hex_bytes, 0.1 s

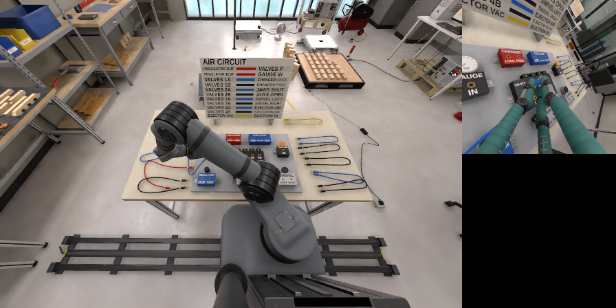R -38 647 474, 73 50 47, 43 -86 27, 15. Base. Head 0 57. Camera 816, 0 84 54, 100 0 0

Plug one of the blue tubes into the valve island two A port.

800800800800800800FFF80D7DF800800800
